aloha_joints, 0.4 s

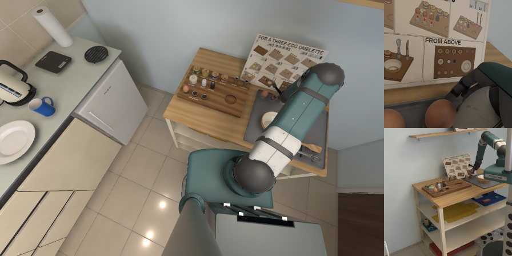R joints 33 66 86 -15 34, 632 -337 900, 32 19 -93, 51 -86 0, 34, tips 15 13 124, 15 81 125, 6 43 74. Torso joints 800. Base. Camera -2 178 1727, 39 4 -92, 10 -100 0
[0.580, 1.156, 1.510, -0.257, 0.590, 0.36, 0.015, 0.013, 0.124, 0.015, 0.081, 0.125, 0.006, 0.043, 0.074, 0.800, 0.000, 0.000, 0.000]

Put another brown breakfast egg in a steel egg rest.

[0.581, 1.156, 1.512, -0.261, 0.590, 0.34, 0.015, 0.015, 0.124, 0.015, 0.079, 0.125, 0.006, 0.043, 0.074, 0.800, 0.000, 0.000, 0.000]
